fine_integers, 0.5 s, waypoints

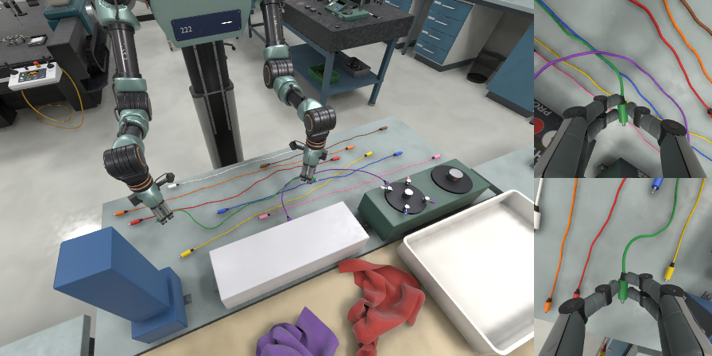R 540 -326 944, 2 0 -100, 91 41 2, 6, tips 0 -12 145, 12 11 146, -12 11 146. L 575 172 924, 2 -3 -100, -61 79 -3, 5, tips 0 11 145, 12 -11 147, -12 -11 146. Base. Camera 1034 -165 1571, -61 23 -76, 39 92 -3
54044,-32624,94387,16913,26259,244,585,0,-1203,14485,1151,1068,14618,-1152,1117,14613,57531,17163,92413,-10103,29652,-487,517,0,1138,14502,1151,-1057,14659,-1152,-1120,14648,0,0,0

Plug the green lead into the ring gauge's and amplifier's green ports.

54934,-25399,95387,7126,30451,658,0,0,797,13484,1151,-535,13911,-1152,-387,13911,56376,17001,94013,-3784,31109,-733,0,0,-1718,12784,1152,1248,13498,-1151,1170,13485,24,44,1
